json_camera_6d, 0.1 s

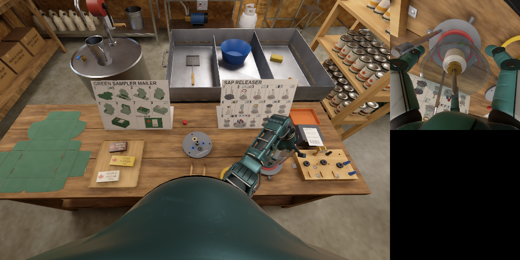R 387 102 795, 1 54 84, -100 1 0, 130, tips 0 -73 153, 63 37 153, -63 36 152. Base. Head 1 57. Camera 860, 0 -54 -84
{"arm": {"position": [0.387, 0.102, 0.795], "rotation": [0.009, 0.840, -0.543, -1.000, 0.014, 0.004], "gripper": 0.130, "thumb": [0.000, -0.073, 0.153], "index": [0.063, 0.037, 0.153], "middle": [-0.063, 0.036, 0.152]}, "base": [0.000, 0.000, 0.000], "head": [0.026, 1.001]}

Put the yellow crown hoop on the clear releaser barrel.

{"arm": {"position": [0.387, 0.099, 0.790], "rotation": [0.009, 0.840, -0.543, -1.000, 0.014, 0.004], "gripper": 0.131, "thumb": [0.000, -0.073, 0.153], "index": [0.063, 0.037, 0.153], "middle": [-0.063, 0.037, 0.152]}, "base": [0.000, 0.000, 0.000], "head": [0.026, 1.001]}
